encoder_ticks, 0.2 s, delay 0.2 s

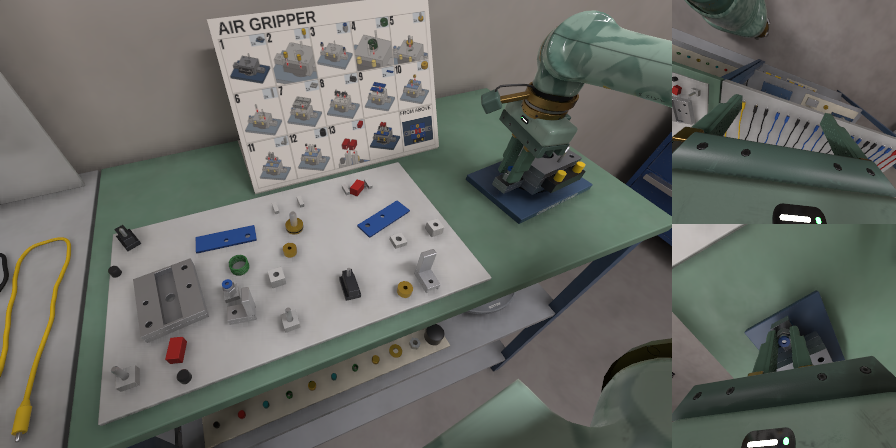R joints 85 87 -78 95 122 -104 148, 417 -537 927, 1 1 -100, 96 -29 1, 18. L joints 38 147 -23 131 164 -86 32, 268 411 1123, 0 0 -100, 0 100 0, 110. Torso joints 280. Base. Head -29 49. Camera 158 -37 1312, 58 -32 -75, -48 -88 0
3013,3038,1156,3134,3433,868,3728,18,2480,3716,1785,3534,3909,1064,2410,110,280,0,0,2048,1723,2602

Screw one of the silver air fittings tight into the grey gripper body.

3012,3037,1157,3133,3432,867,3757,30,2480,3716,1785,3534,3909,1064,2410,110,280,0,0,2048,1723,2602
